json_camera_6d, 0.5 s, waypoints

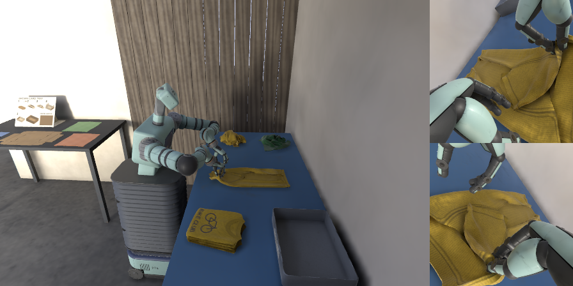R 25 194 1456, 2 91 42, 95 -15 26, 0, tips 13 32 105, 19 43 106, 3 45 105. L 38 126 1573, 2 91 42, -92 -14 35, 36, tips 10 -14 104, 21 -62 108, 2 -64 107. Base. Camera 848, -2 -91 -42
{"right": {"position": [0.025, 0.194, 1.456], "rotation": [-0.300, -0.396, 0.868, 0.954, -0.145, 0.264], "gripper": 0.000, "thumb": [0.013, 0.032, 0.105], "index": [0.019, 0.043, 0.106], "middle": [0.003, 0.045, 0.105]}, "left": {"position": [0.038, 0.126, 1.573], "rotation": [-0.380, 0.396, -0.836, -0.925, -0.139, 0.354], "gripper": 0.036, "thumb": [0.010, -0.014, 0.104], "index": [0.021, -0.062, 0.108], "middle": [0.002, -0.064, 0.107]}, "base": [0.000, 0.000, 0.000]}

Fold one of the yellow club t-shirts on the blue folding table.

{"right": {"position": [0.000, 0.227, 1.473], "rotation": [-0.301, -0.396, 0.867, 0.954, -0.145, 0.264], "gripper": 0.000, "thumb": [0.018, 0.071, 0.082], "index": [0.014, 0.015, 0.089], "middle": [0.004, 0.031, 0.098]}, "left": {"position": [0.019, 0.143, 1.582], "rotation": [-0.289, 0.407, -0.867, -0.957, -0.100, 0.272], "gripper": 0.044, "thumb": [0.012, -0.011, 0.105], "index": [0.019, -0.068, 0.106], "middle": [0.003, -0.068, 0.106]}, "base": [0.000, 0.000, 0.000]}
